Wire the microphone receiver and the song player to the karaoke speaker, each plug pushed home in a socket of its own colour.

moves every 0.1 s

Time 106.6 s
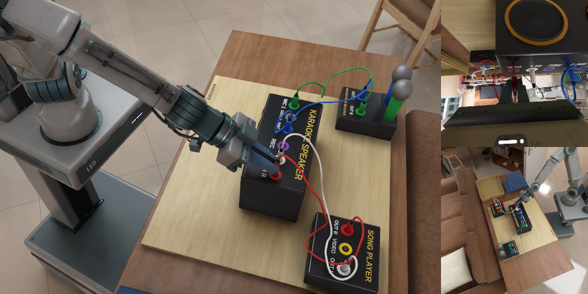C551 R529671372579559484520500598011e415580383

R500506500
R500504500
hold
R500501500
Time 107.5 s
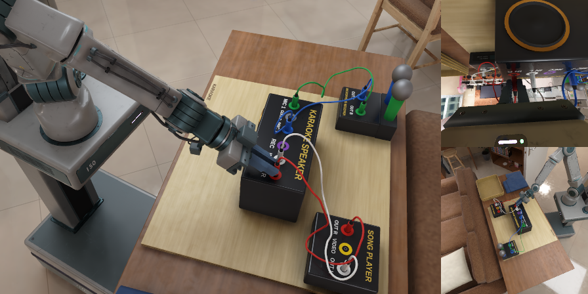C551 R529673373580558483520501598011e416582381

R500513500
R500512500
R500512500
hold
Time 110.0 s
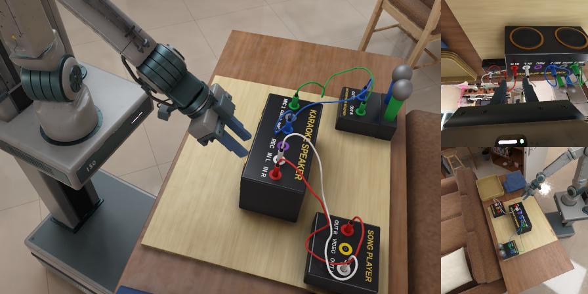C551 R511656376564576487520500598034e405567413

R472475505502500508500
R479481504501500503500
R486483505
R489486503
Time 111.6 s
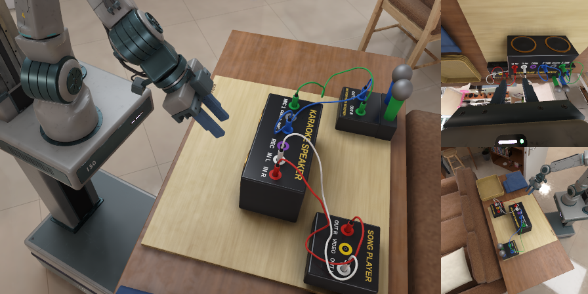C551 R501646378560579488520500598034e410567446

done
